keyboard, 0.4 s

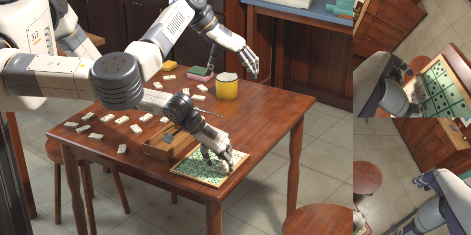R 112 609 1302, 0 100 0, 99 0 -13, 96, tips 15 -12 123, 21 106 124, 4 106 125, -13 107 122, -28 104 102. L 86 949 1369, 20 96 18, -83 7 55, 38, tips 15 -11 124, 15 -83 125, 7 -44 74, -10 -41 65, -21 -39 59. Base. Camera 983, -2 49 87, 100 5 0

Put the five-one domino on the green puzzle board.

L> a33 r21 w18 k1 e16 j2 x17 thumb 0 -12 0 index 0 12 0 ring 0 1 1
